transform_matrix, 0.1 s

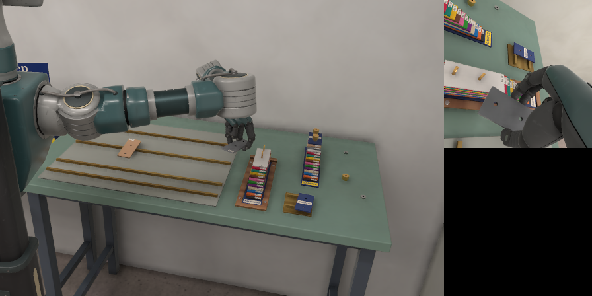R 389 -525 108, -4 0 -100, -59 -81 3, 43, tips 15 17 125, 24 75 126, 6 75 125, -10 40 64, -22 39 58. Base. Camera -862 -474 768, 88 0 -48, 2 -100 4
matrix: 0.807 -0.589 -0.042 0.389 -0.589 -0.808 -0.001 -0.525 -0.033 0.026 -0.999 0.108; gripper: 0.043; thumb: 0.015 0.017 0.125; index: 0.024 0.075 0.126; middle: 0.006 0.075 0.125; ring: -0.010 0.040 0.064; little: -0.022 0.039 0.058
base: 0.000 0.000 0.000

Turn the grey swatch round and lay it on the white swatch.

matrix: 0.946 -0.323 -0.030 0.397 -0.323 -0.946 -0.010 -0.541 -0.025 0.020 -0.999 0.105; gripper: 0.041; thumb: 0.015 0.018 0.124; index: 0.023 0.074 0.125; middle: 0.006 0.075 0.126; little: -0.021 0.039 0.059
